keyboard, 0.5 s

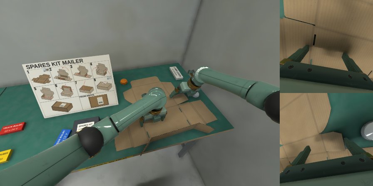R 248 537 479, -28 94 20, 95 23 23, 110. L 66 566 316, -1 100 3, 95 0 30, 110. Base. Head 0 47. Camera 1381, 0 73 68, 100 0 0

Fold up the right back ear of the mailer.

R> a7 r25 s6 k3 q4 j12
